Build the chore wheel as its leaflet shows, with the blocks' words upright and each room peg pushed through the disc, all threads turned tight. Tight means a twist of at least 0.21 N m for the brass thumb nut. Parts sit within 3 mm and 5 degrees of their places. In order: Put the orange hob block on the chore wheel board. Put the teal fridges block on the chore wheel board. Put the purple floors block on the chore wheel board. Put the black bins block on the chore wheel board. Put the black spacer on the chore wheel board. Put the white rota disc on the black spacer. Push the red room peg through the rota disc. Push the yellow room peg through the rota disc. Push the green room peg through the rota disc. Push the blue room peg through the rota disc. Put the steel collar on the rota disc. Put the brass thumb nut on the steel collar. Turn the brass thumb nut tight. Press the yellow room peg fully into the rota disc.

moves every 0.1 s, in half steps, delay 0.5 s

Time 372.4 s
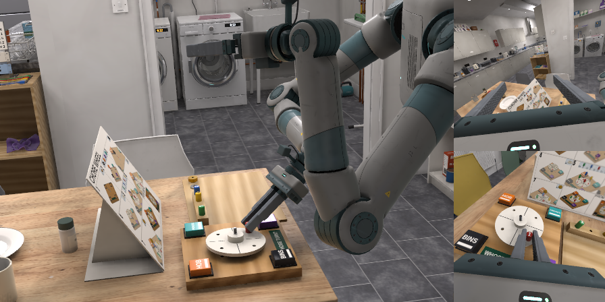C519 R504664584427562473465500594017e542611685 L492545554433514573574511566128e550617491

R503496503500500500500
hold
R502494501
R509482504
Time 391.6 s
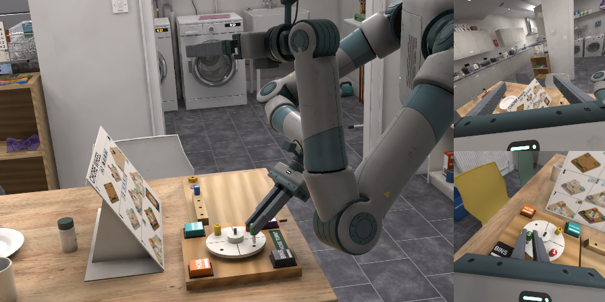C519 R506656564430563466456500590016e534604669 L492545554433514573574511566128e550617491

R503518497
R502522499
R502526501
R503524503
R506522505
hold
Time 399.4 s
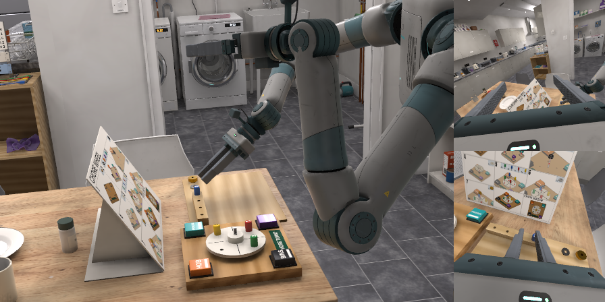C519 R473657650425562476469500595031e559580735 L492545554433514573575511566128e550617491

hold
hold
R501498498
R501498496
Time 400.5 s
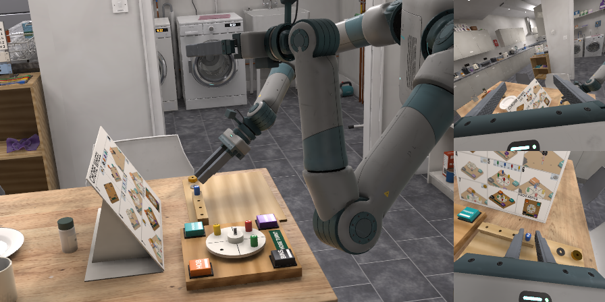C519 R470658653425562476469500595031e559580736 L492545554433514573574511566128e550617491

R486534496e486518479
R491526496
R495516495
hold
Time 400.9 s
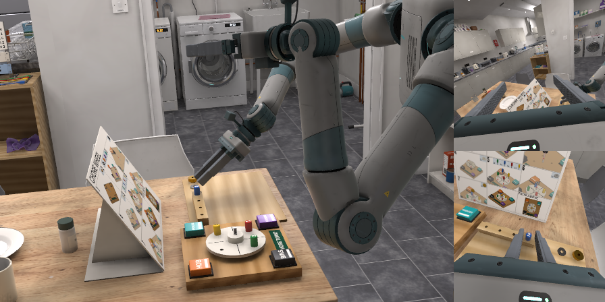C519 R470660653425562476469500595031e559581736 L492545554433514573574511566128e550617491

hold
hold
R502498501500500500470
hold
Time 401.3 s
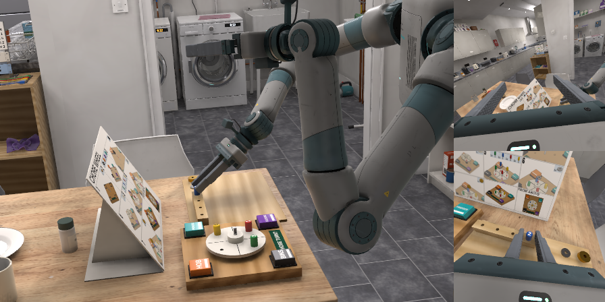C519 R468666652425562476469500595031e557583733 L492545554433514573574511566128e550617491

hold
R502498499
hold
hold
R502480499
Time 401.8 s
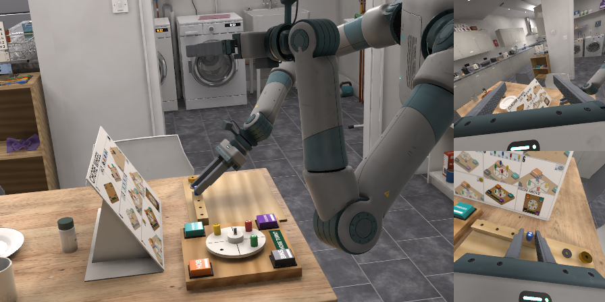C519 R467666652425562476469500595025e557584732 L492545554433514573574511566128e550617491

R502462499
R502440499
R503430495
R506430477
R511436453
R517444416
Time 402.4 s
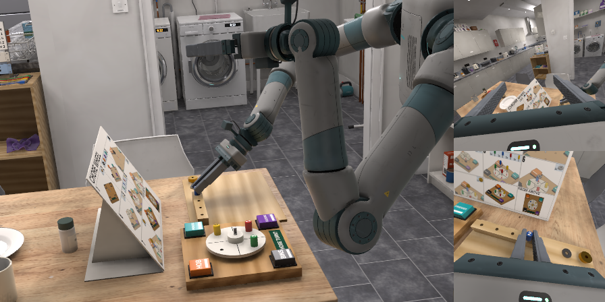C519 R467666652425562476469500595017e557584732 L492545554433514573575511566128e550617491

R526454387
R530462365
R531470356
R533476353
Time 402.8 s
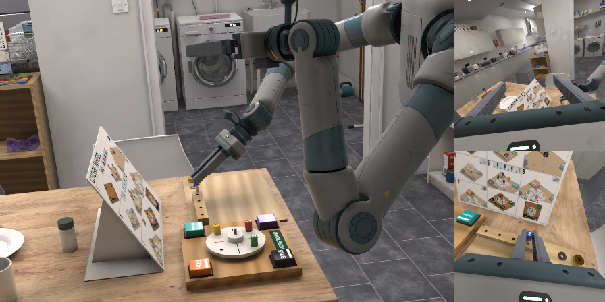C519 R467657651425562476469500595017e556578734 L492545554433514573574511566128e550617491

R534480351e428526387
R535484353e432526380
R534488351
R534492351
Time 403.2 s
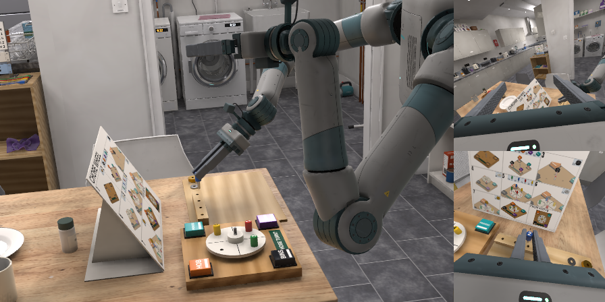C519 R470649637425562476469500595017e549578727 L492545554433514573574511566128e550617491

R534496351
R537502352
R537508352
R534516357
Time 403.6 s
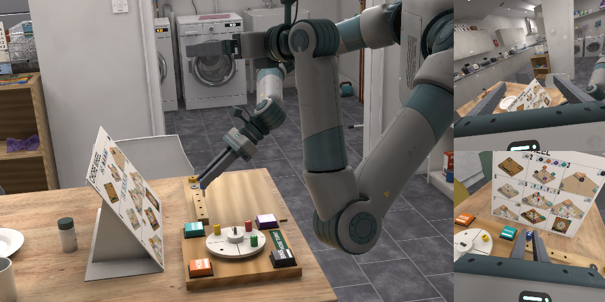C519 R475646614425562476469500595017e538582711 L492545554433514573574511566128e550617491

R532524366
R528534386
R522538410
R516540441
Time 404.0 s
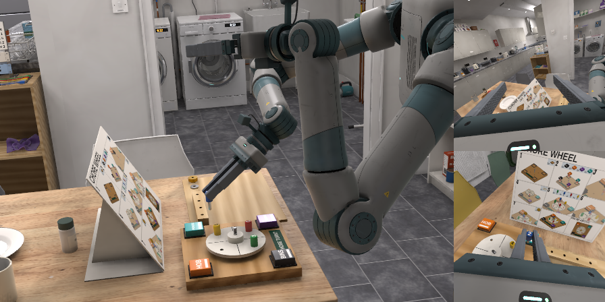C519 R480646590425562476469500595017e530587690 L492545554433514573574511566128e550617491

R511534466
R506524486
R505512494
hold
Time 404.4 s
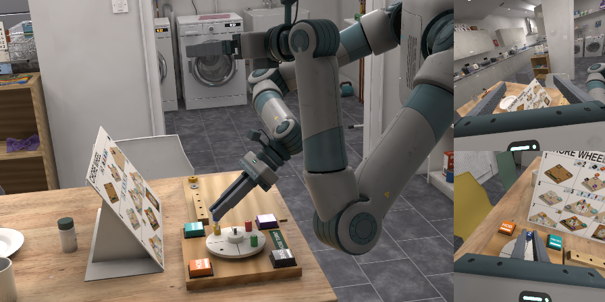C519 R484649569425562476469500595017e528593668 L492545554433514573574511566128e550617491

hold
hold
hold
hold
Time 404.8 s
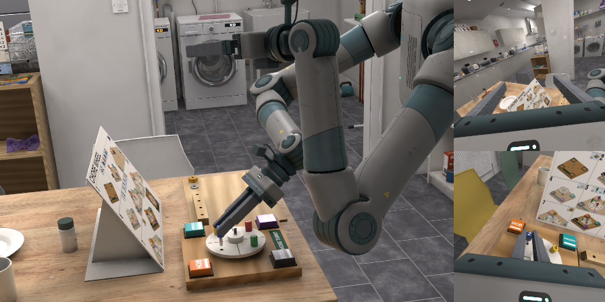C519 R486655561425562476469500595017e529597660 L492545554433514573574511566128e550617491

hold
R501496504
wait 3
R503498503
hold
hold
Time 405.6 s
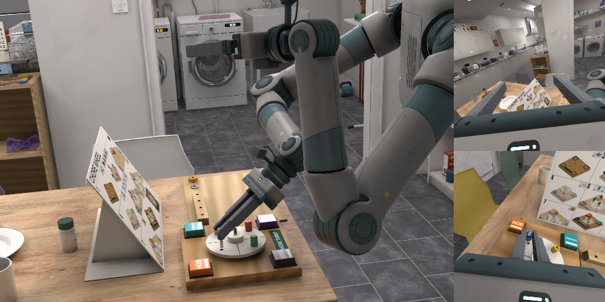C519 R486656561425562476469500595017e529598660 L492545554433514573575511566128e550617491

R501504504
R501512504
R501520504
R501524504
R503524503
R503524503
R503522503
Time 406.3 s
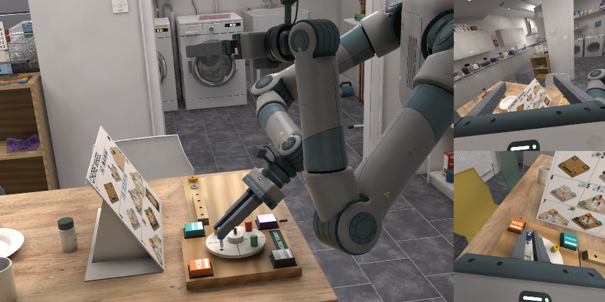C519 R486656561425562476469500595017e529598660 L492545554433514573575511566128e550617491

hold
hold
hold
hold
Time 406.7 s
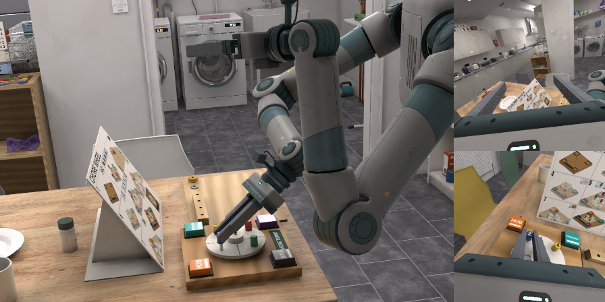C519 R486659562425561476469500595017e530600661 L492545554433514573574511566128e550617491

hold
R504506501
R504510501
R504516501
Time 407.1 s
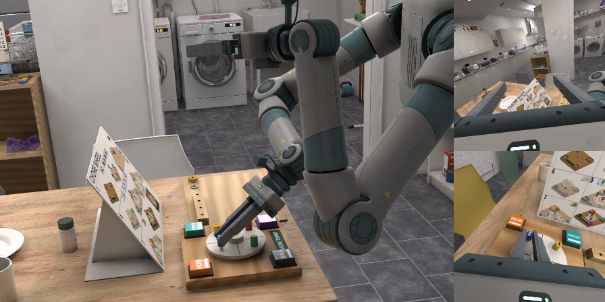C519 R486661562425561476469500595017e531601661 L492545554433514573574511566128e550617491

R504522501
R502524501
R503526503
hold
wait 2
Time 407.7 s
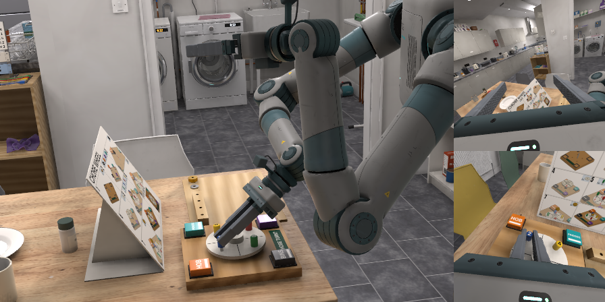C519 R486662562424561476469500595017e531601660 L492545554433514573575511566128e550617491

R502504501
R500500500
R500496500
R500492500
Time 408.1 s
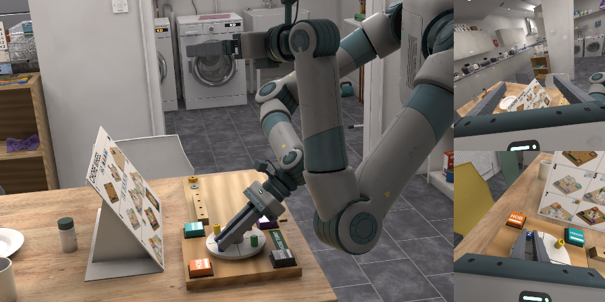C519 R486664562424561475469500595017e532603660 L492545554433514573574511566128e550617491

hold
R500494500500500500514
hold
hold
hold
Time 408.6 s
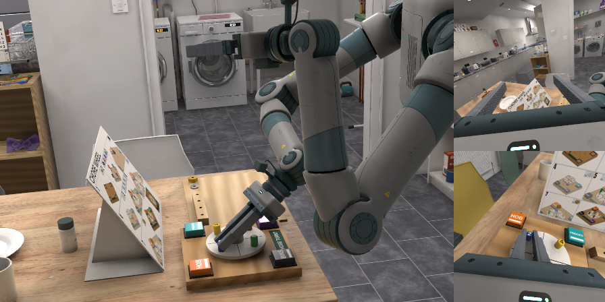C519 R486664561425561476469500595017e532603660 L492545554433514573574511566128e550617491

R502494501
R509480504
R517464508
R521452521
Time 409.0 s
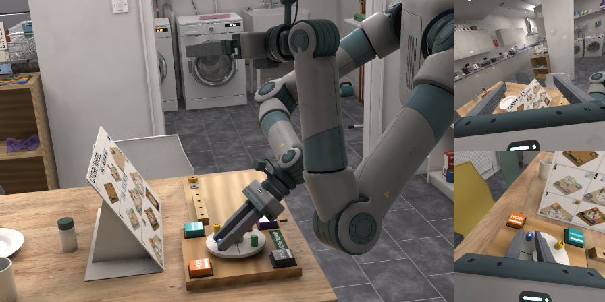C519 R486664561425562476469500595031e532602660 L492545554433514573574511566128e550617491

R519450538
R511456574
R500468608500504500500
R489478636500510500500
R483486651500514500503e513474623
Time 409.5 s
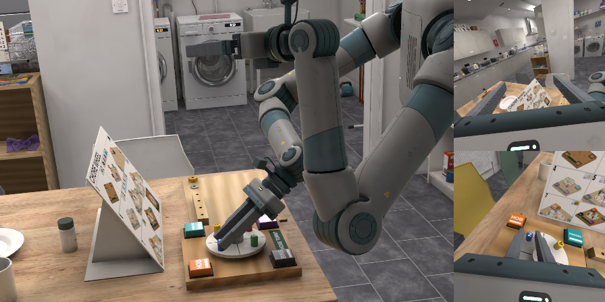C519 R487662562425562476469500595031e531601660 L492545554433514573574511566128e550617491

R479494658500518500500
R477500660500520500500
R475504661500522500500
R474504662500522500500
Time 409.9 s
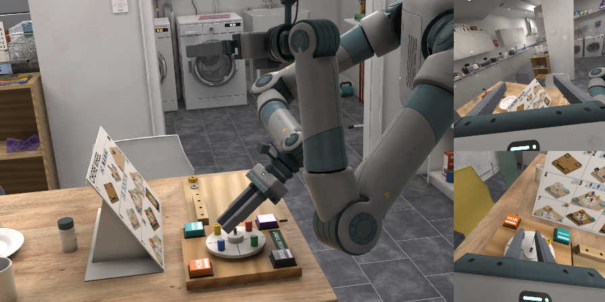C519 R489655570425562476470500595031e530598669 L492545554433514573575511566128e550617491

R474506662500522500500
R474508662500524500504
R473510660500524500500
R473512660500524500500e549474592
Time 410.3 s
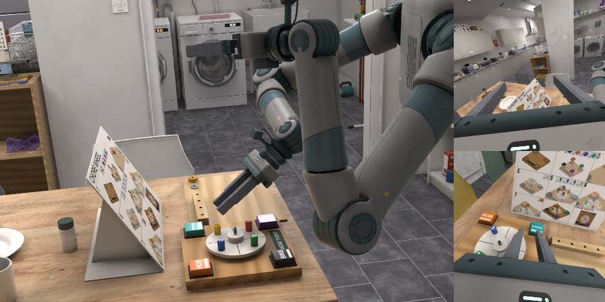C519 R486654594424562482477500597034e533594689 L492545554433514573575511566128e550617491

R471514660502522499500
R471516660502522499500
R469518659500522500500
R468520657500520500500
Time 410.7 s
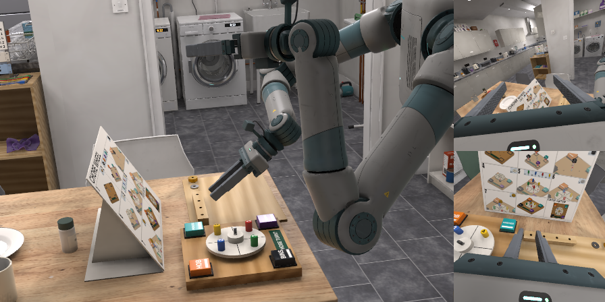C519 R481655619422562491489500599036e540592706 L492545554433514573575511566128e550617491

R469522653500516500500
R469524646
R470524627500506500500
R474526605
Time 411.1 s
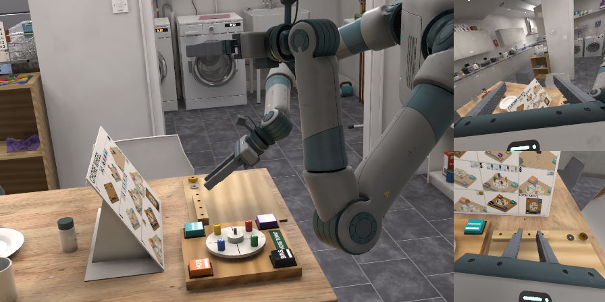C519 R476657643422562501501500600038e548588721 L492545554433514573575511566128e550617491

R478524575
R483522551e509496508
R489514528
hold
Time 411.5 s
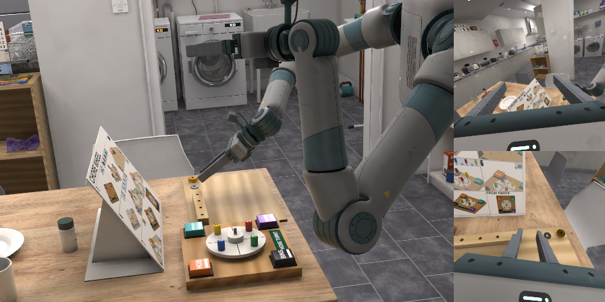C519 R471661667422563508511500599038e557584732 L492545554433514573575511566128e550617491

hold
hold
hold
hold
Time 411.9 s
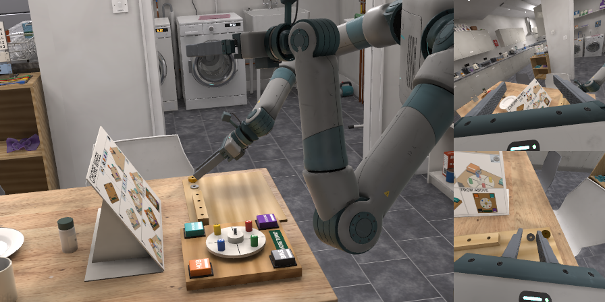C519 R467665681423563509512500599038e562583737 L492545555433514573575511566128e550617491

hold
R503498495
hold
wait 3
R498510501
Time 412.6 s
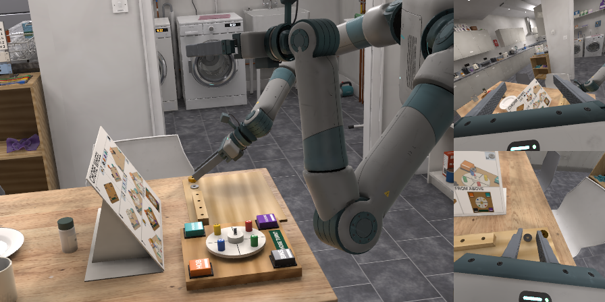C519 R466666683423563509512500599038e562582737 L492545554433514573575511566128e550617491

R492522502
R486534502
R484538502
R486532502501500502500
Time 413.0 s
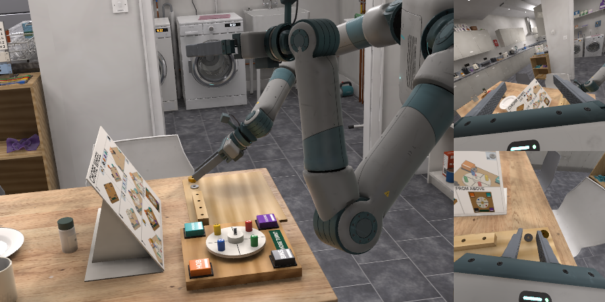C519 R466666682423563509512500599038e562583737 L492545554433514573575511566128e550617491

R488526501
hold
hold
R500500500
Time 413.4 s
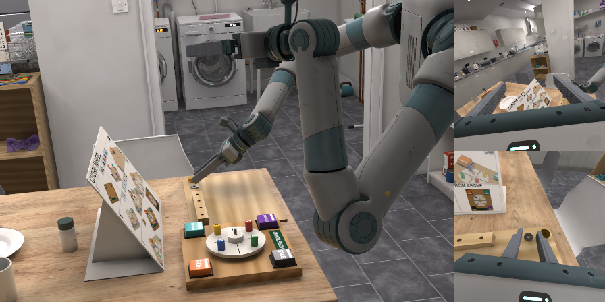C519 R465670683423563509512500599038e561584736 L492545554433514573574511566128e550617491

hold
R502498499500500500463
hold
hold
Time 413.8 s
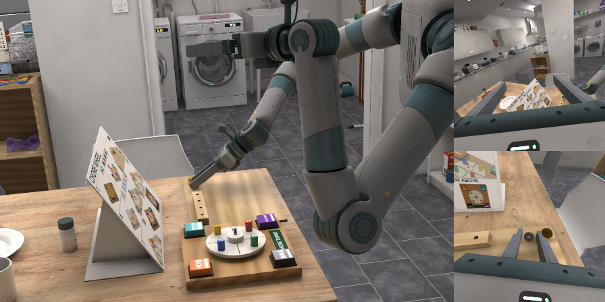C519 R463674683422562509512500599038e560587734 L492545554433514573574511566128e550617491

hold
hold
hold
hold
hold
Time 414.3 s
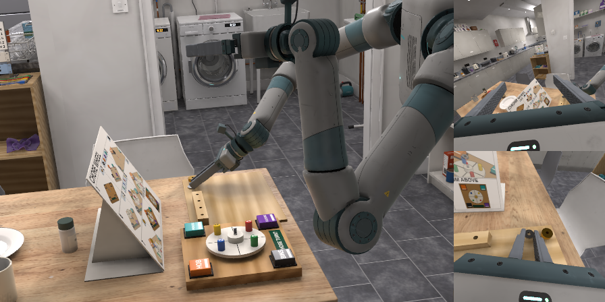C519 R463675683422562509512500599004e560587733 L492545554433514573574511566128e550617491

hold
R498488501500510500510
R494478502500520500529
R488472501500534500500
R486472502501544502508
R484476502502550501500
R484478502502552501500
R482482501502544499500
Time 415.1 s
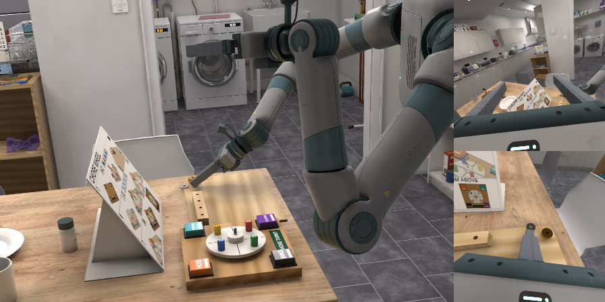C519 R463674683422562510513500599009e560587733 L492545554433514573574511566128e550617491

R481486499500532500500
hold
hold
hold
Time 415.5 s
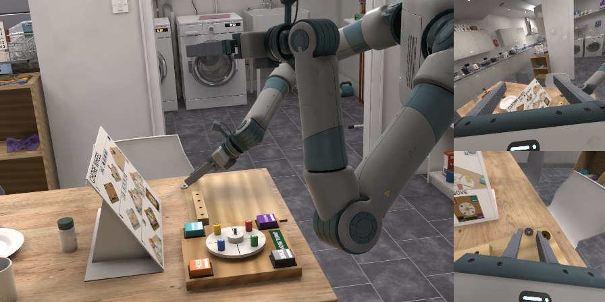C519 R460670683425562525532500595037e555589728 L492545554433514573574511566128e550617491

hold
hold
hold
hold
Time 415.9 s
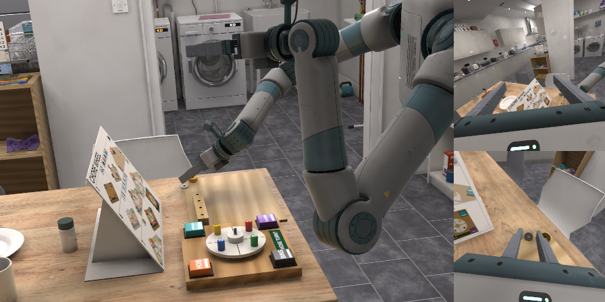C519 R457668684432562540550500586037e549592720 L492545554433514573574511566128e550617491

R501498502
hold
hold
R501498502
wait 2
R497510505
R494520508
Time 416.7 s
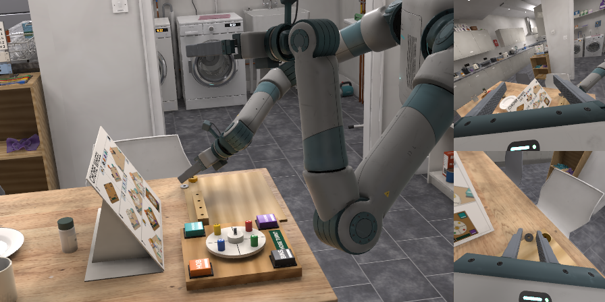C519 R457668684432562540551500586037e548592719 L492545554433514573574511566128e550617491

R491534511
R489538512e493514481
R489536512
R491528507
R495516504
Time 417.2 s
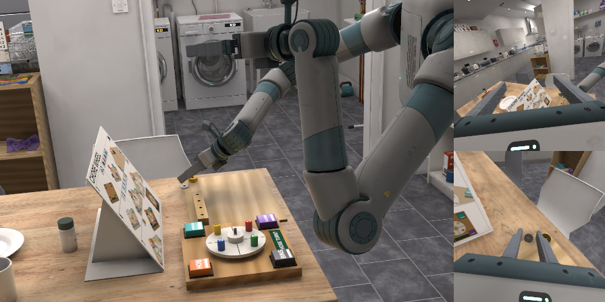C519 R456669684432562540551500586037e549592719 L492545554433514573574511566128e550617491

R501512502500500500500
R502512501500500500463
hold
hold
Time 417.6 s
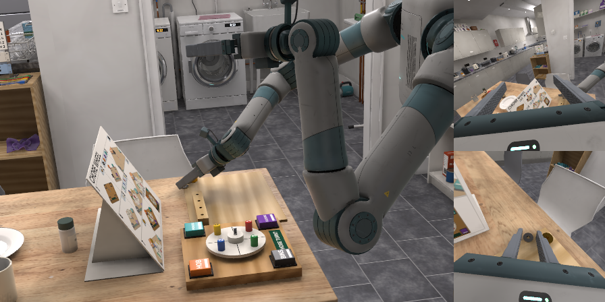C519 R454675686432562540551500586037e548594717 L492545554433514573574511566128e550617491

hold
hold
hold
R505496496
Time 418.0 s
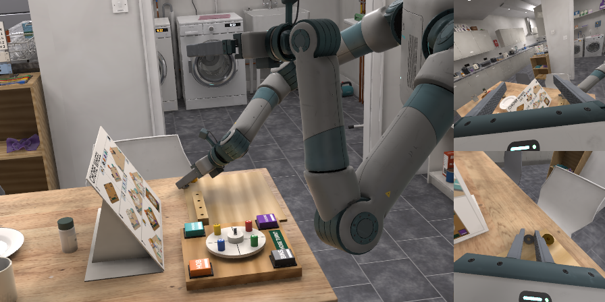C519 R453675686432560541551499586026e548594716 L492545554433514573574511566128e550617491

R509480487
R519462457497498497500
R529444427498494499500
R539442395500482500500
R543446375500470500500
R544456369500460500500
R545462366500452500500e488484495
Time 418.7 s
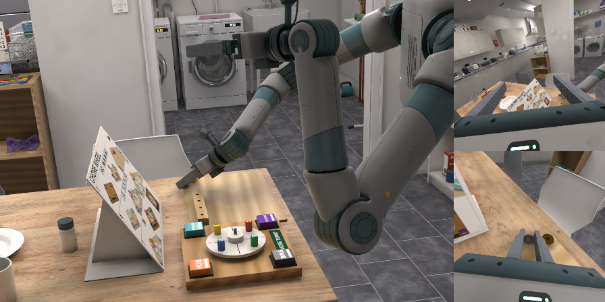C519 R454675686432561541551500586026e548594716 L492545554433514573575511566128e550617491

R545468366500448500500e489484497
R546468364500446500500e486484494
R546470364500446500500e485486490
R548472363500446500500e483486486
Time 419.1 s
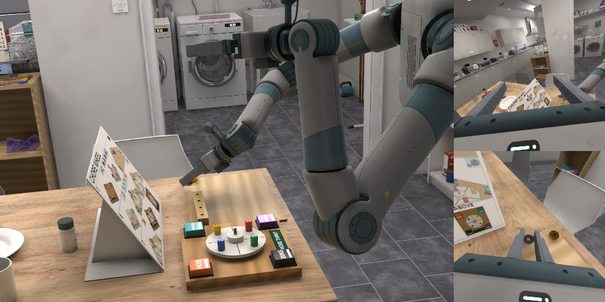C519 R458667672429561535545500589026e546592716 L492545554433514573574511566128e550617491

R548474363500446500500e480484483
R550476363498446501500
R551478365498446501500
R553480364498448501500
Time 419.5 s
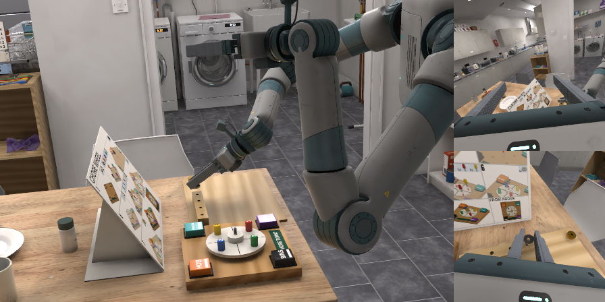C519 R465661652423561516520500598026e544590715 L492545554433514573575511566128e550617491

R553480364500446500500
R554482364500446500500
R556484361500448500500
R558484361499450498500
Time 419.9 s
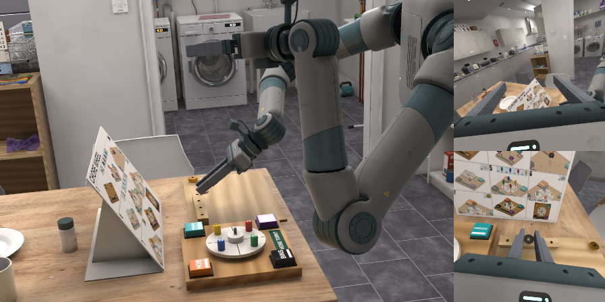C519 R472657630421561494492499600026e542588713 L492545554433514573575511566128e550617491

R558486361499460498500
R555490366500472500500
R549496380500484500500
R542502399
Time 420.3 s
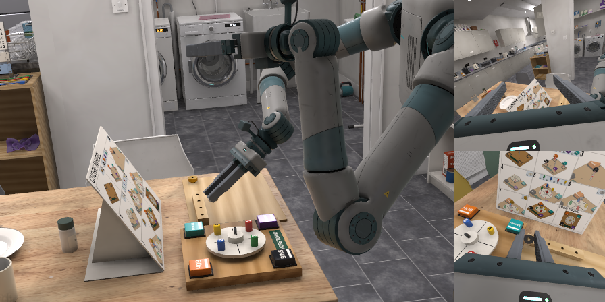C519 R480655609426561472464499593026e538586708 L492545554433514573574511566128e550617491

R531508427
R522512452
R513510473498500501500
R507506490
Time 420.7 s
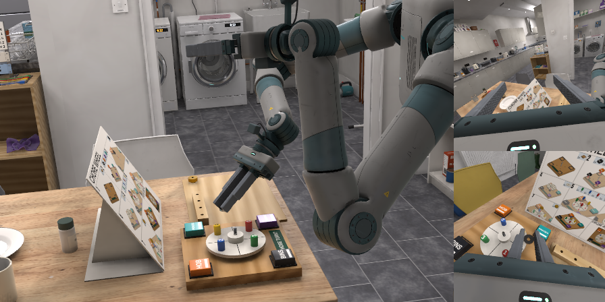C519 R489653588435562456443500582026e532585698 L492545554433514573574511566128e550617491

hold
hold
hold
hold
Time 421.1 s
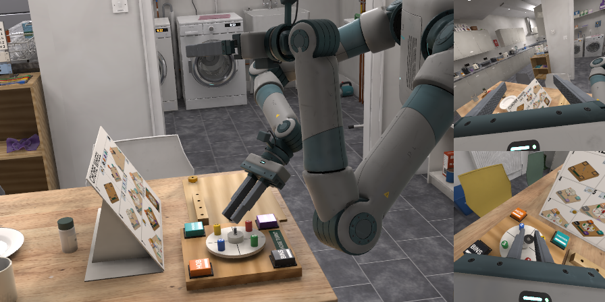C519 R494654574436562454441499581026e529589686 L492545554433514573574511566128e550617491

hold
hold
hold
hold
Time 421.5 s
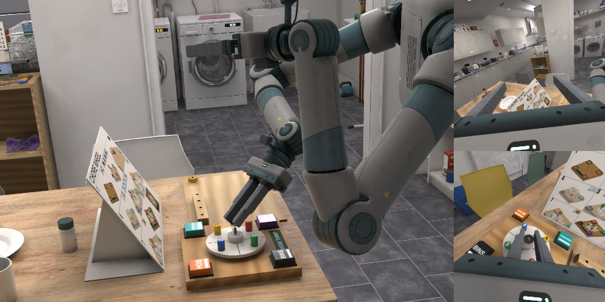C519 R495655572436561453441500581026e530590685 L492545554433514573574511566128e550617491

hold
hold
hold
R503492503494500508500
R503488503490500515500
R505486503485500521500
R502488501483500521500
R502492501486500517500
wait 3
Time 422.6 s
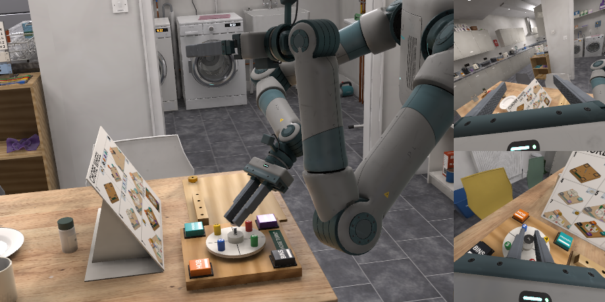C519 R495654572434558452441500581026e531592686 L492545554433514573575511566128e550617491

hold
hold
hold
hold
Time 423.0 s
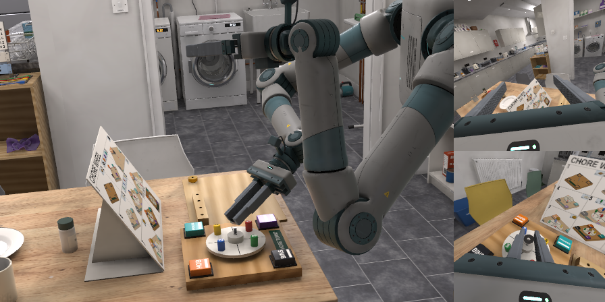C519 R495653572430548448441500581026e534598688 L492545554433514573575511566128e550617491

hold
R502506501
R502512501
R504522501
R504526499
R502528499e504512493
R502526501
R503524503
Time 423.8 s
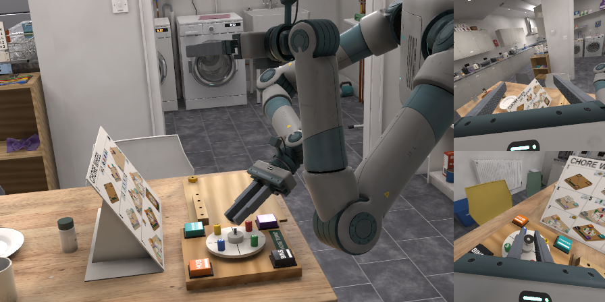C519 R495654572429548448441500581026e535598689 L492545554433514573575511566128e550617491

hold
hold
hold
hold
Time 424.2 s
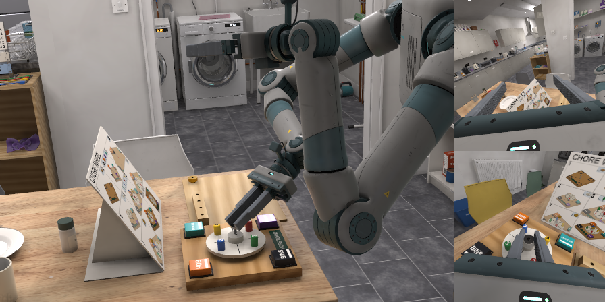C519 R495656572429547448441500581026e536601688 L492545554433514573575511566128e550617491

hold
R501512502
R501502502
R501492502
